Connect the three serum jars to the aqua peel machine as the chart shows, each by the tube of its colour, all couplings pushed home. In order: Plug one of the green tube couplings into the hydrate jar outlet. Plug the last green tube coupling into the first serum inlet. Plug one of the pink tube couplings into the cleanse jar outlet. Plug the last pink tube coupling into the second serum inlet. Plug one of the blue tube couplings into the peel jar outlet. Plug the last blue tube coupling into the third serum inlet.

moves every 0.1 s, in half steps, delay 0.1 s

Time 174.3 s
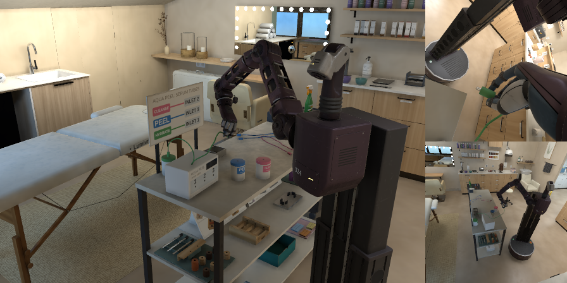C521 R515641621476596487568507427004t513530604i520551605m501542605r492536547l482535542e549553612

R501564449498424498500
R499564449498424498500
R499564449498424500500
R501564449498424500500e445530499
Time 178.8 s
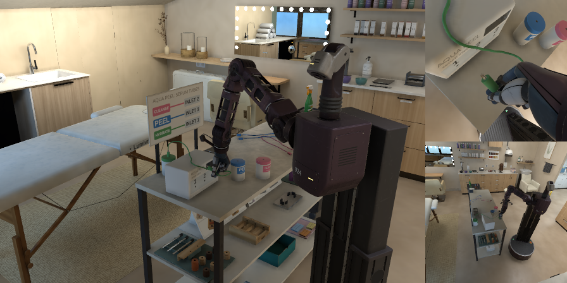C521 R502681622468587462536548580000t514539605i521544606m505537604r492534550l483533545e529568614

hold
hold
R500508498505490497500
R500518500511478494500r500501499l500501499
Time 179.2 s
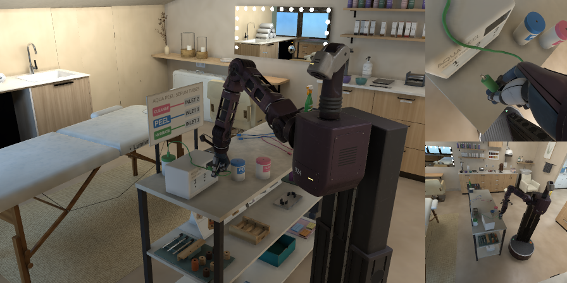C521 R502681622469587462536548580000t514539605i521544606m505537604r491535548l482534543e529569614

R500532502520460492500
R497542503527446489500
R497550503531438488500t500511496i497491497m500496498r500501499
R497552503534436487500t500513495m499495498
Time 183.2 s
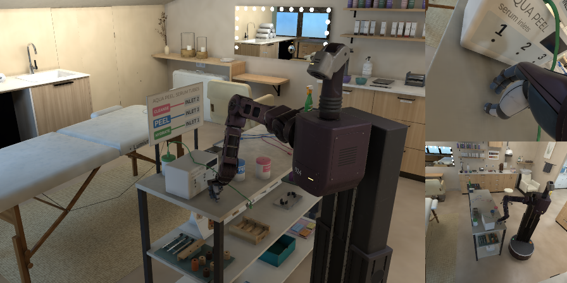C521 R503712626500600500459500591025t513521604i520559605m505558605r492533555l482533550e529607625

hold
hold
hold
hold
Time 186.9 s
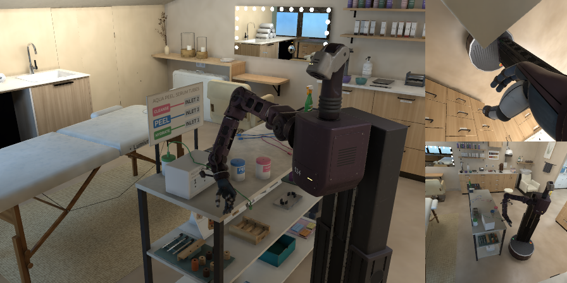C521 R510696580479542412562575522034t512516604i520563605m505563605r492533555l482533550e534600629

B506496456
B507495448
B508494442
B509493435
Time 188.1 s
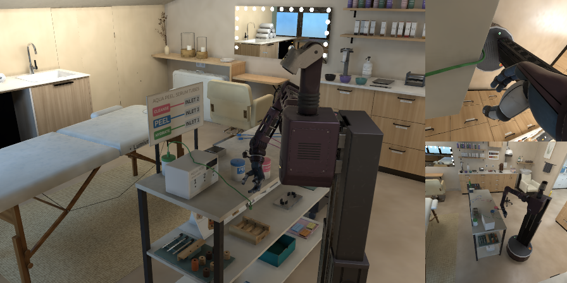C521 R542696627433542439564575483034t512516604i520563605m505563605r492533555l482533550e592600654

B510492423
B510492426
B509493430
B508494437
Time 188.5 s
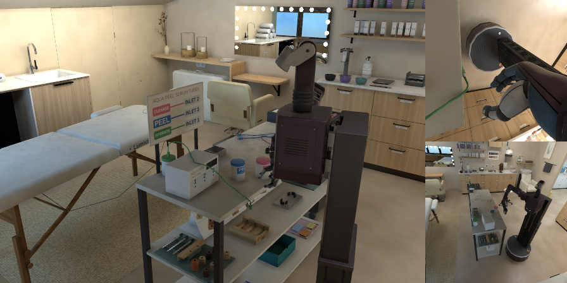C521 R561696639421542456558575469034t512516604i520563605m505563605r492533555l482533550e615600654

B508494443
B507495452
B505496459
B504497468
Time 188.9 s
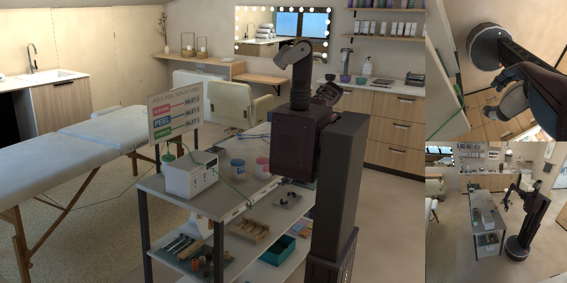C521 R576696645415542469552575460034t512516604i520563605m505563605r492533555l482533550e630600651

B503498477
B502499486
hold
hold
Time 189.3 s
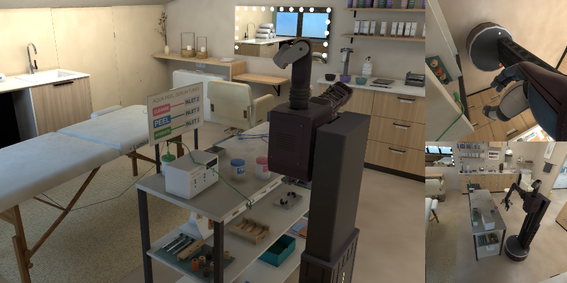C521 R582696646413542474549575456034t512516604i520563605m505563605r492533555l482533550e635600650

R497500497 B500500500
R489508494495506503500
R477520485488512510500
R461540473478522518500
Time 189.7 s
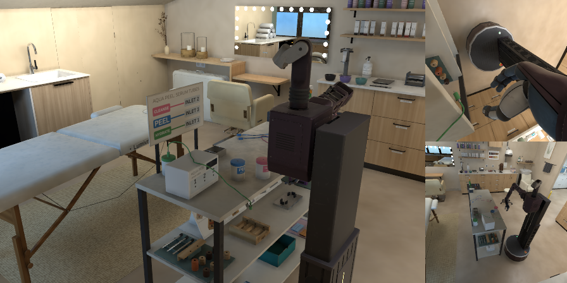C521 R581697645412541476547575454034t512516604i520563605m505563605r492533555l482533550e635603650

R446558464470532524500
R438576456464538527500
R434588453461542529500
R440594455463542529500
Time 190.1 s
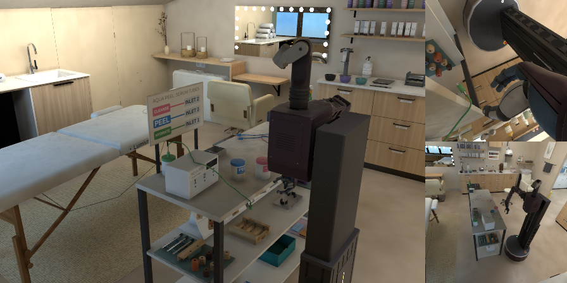C521 R570709639403521489523568430034t512516604i520563605m505563605r492533555l482533550e633625648

R449588461466538525500
R465568470473530519500
R478548479483520513500
R488524489492510507500
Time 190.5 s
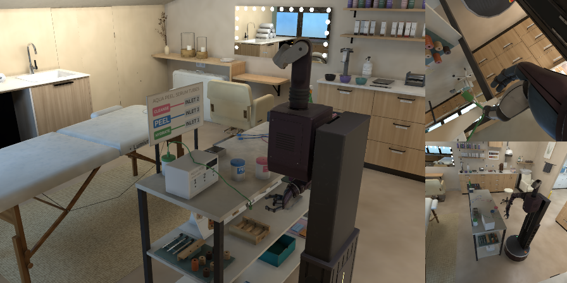C521 R561724632401505509494552415034t512516604i520563605m505563605r492533555l482533550e629647639

hold
hold
hold
R489500502t500502500i500499500m500499500
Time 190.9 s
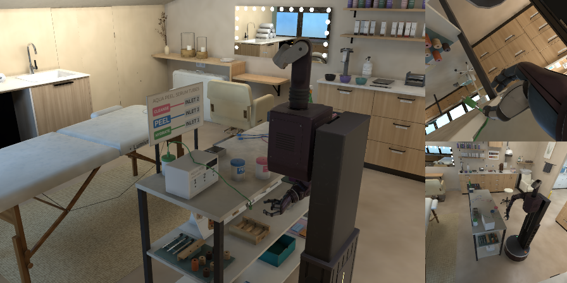C521 R560726632401503512491551414034t512516604i520563605m505563605r492533555l482533550e629649638

R475502503500500498500t501509499i499496499m500496499r500501499l500500499
R458502507500502498500t500503500i500499500m500499500r500501500l501500500
R449502510501502496500t501509498i499495499m500495499r500500499l500500499
R454502506t500500501i500500501m500500501r500500501l500500501
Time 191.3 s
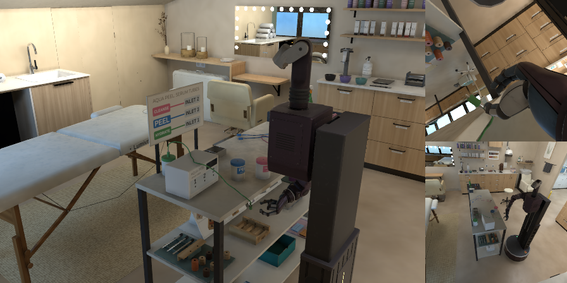C521 R553726633401504513491551414026t513521604i520560605m505560605r492534555l482533550e626650638

R464502505t500508499i500496500m500496500r500500499l500500499
R479500502t500499500i500500501m500499500r500500501l500500501
Rt499497501m500499500
hold
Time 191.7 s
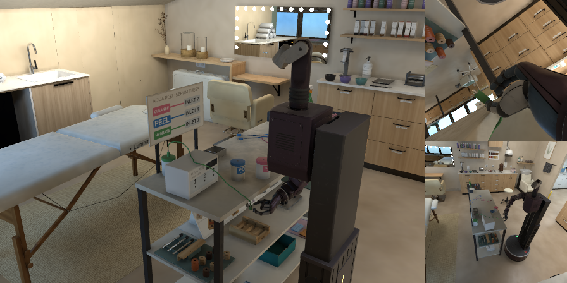C521 R549727634401505513491551414021t513524603i520558606m505558605r492534555l482533550e623651639

hold
hold
R494500501
R489500502
R481502502
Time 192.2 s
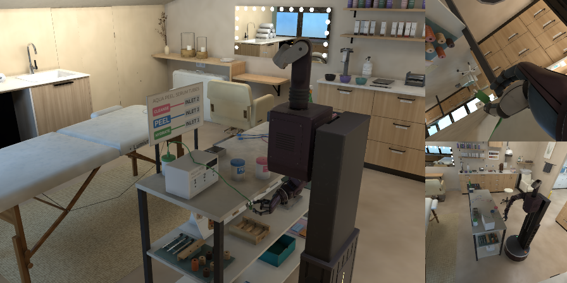C521 R548727634401505513491551414025t512520605i519559606m505558605r492534555l482533550e623652639

R477502503
R479500502
R483500503t500502499i500498499
Rt500502500i500498500m500499501
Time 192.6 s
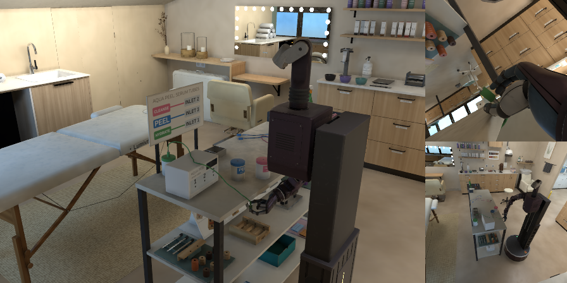C521 R544727635401505513491551414024t512521604i519558605m505558605r492534555l482533550e621653639

R496500499t500506500i500494500m500496500
Rt500504500i500496500m500495500
Rt500505500i500494500m500494500
Rt500505500i500494500m500495500
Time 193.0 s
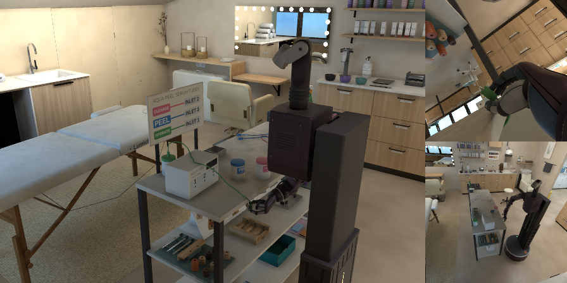C521 R544727635401505513491551414014t512526605i520552606m505553605r492534555l482533550e621653639

Rm500495500
Rt501500500i500499500m500494500
Rt500499500m500495500
Rt500503499i500497499m500499499
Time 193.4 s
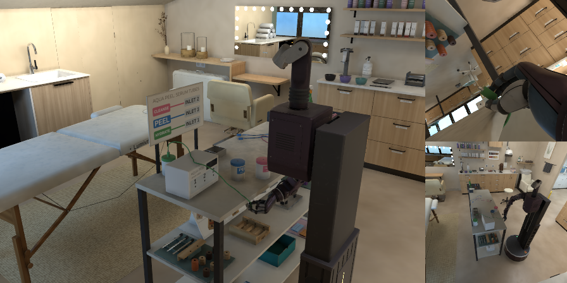C521 R544727635401505513491551414011t513526605i520551606m506547606r492534555l482533550e621653639

Rt501512497i499493498m500498498r500500499l500500499
Rt502520494i499490497m499495497r500500497l501500498
Rt502521492i498490496m499493496
Rt502516495i498491497m499494497l501500498
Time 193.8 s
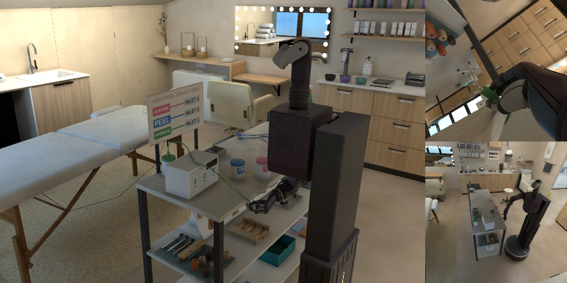C521 R544727635401505513491551414006t512530604i520549606m505548605r492534553l482533549e621653639

Rt502514495r500500498l501500498
Rr500500498
Rt501508496i500495498m500496498r500500498l500500498
Rt502510496i499494498m500496499r500500498l500500498
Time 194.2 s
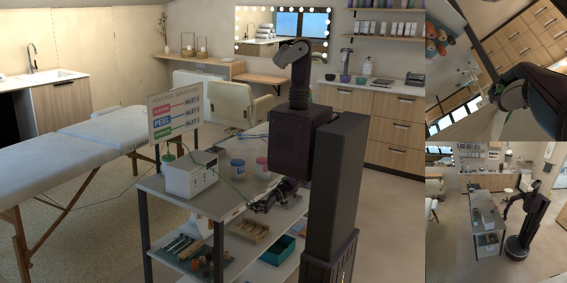C521 R544727635401505513491551414000t513538602i519544604m505544603r492534551l483533546e621653639

Rt500497502i501498501m501499502r500500504l500500503
Rt500497503
Rt500480502i501516500m500516501r500501504l500501503
Rt500479500i500520499m500516500r500500502l500500501
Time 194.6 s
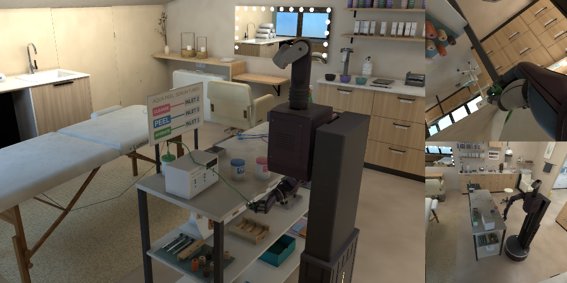C521 R544727635401505513491551414001t513532605i520546606m506546605r492534555l482533549e621653639

Rt500483500i500518499l500500501
Rt500494500i499506500
Rt500501500i500499500
hold
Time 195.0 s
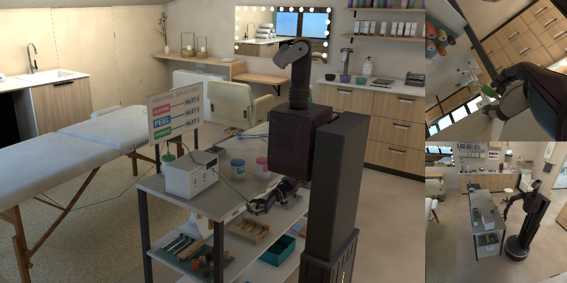C521 R544727635401505513491551414031t513517605i520561605m505559605r492533556l482533550e621653639

R502500498i500498500
R507498497
R513498497
R513498497
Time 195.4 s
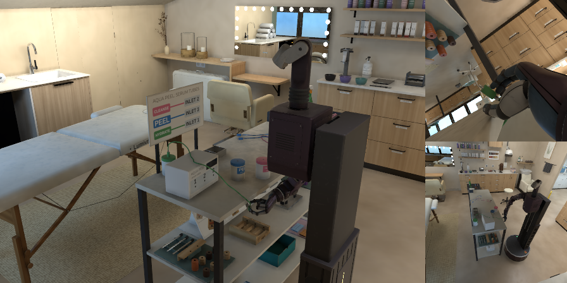C521 R545727635401505513491551414028t513519604i520560605m505559605r492533556l482533550e621652639

R511500498
R504500499
hold
hold
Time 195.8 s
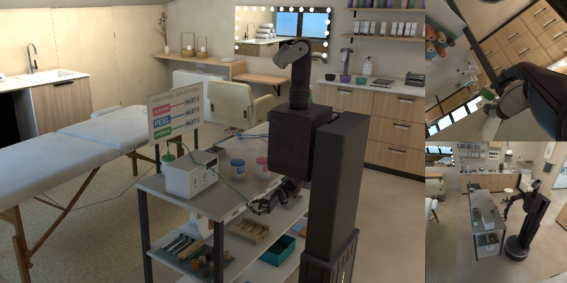C521 R547727634401505513491551414028t513519604i520560605m505559605r492533556l482533550e622652639

hold
hold
hold
hold
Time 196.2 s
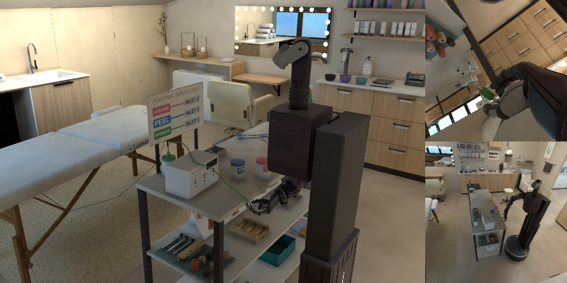C521 R547727634401505513491551414028t513519604i520560605m505559605r492533556l482533550e622652639

hold
hold
hold
R497500495m500501500
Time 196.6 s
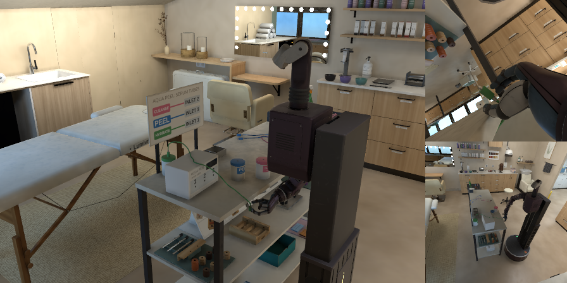C521 R547727634401505513491551414028t513519604i520560605m505559605r492533556l482533550e622652639

R493502492t500505499i500498500m500498500r500500499l500500499
R488502489t499500500i500501500m500501500r499500500l500499500
R486502491t500508499i500496500m500497500r500501499l500500499
R485502493t500499500i500499500m500500501r500501500l500500501
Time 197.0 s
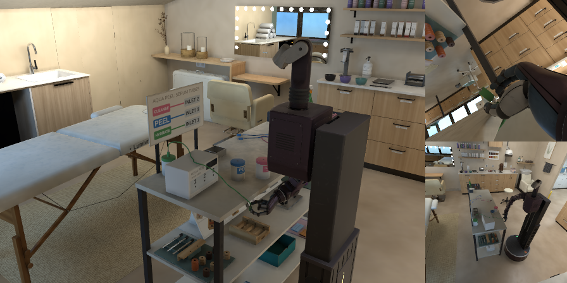C521 R545727633401505513491551414025t513521604i520559605m505559605r492533555l482533550e622653639

R488502497t501507499i500496499m500496499r500501499l500500499
Rt500497501i500501500m500501500r500500501l500500501
Rm500501500
hold
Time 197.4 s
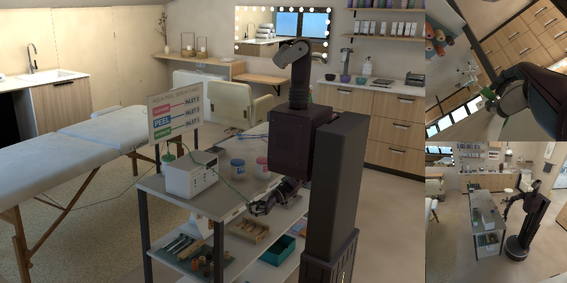C521 R544728633401505513491551414022t513522604i520557605m505558605r492534555l482533550e621654638

R498498498
hold
hold
hold
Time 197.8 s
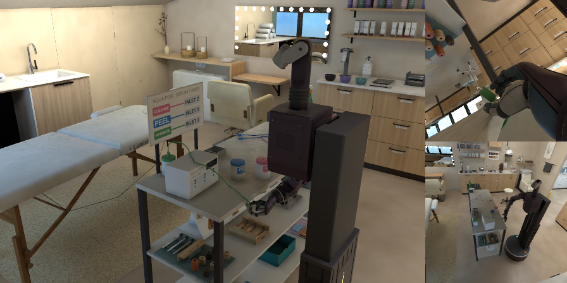C521 R544727633401505513491551414025t513521605i520558605m505558605r492534556l482533550e621653639

hold
hold
hold
hold
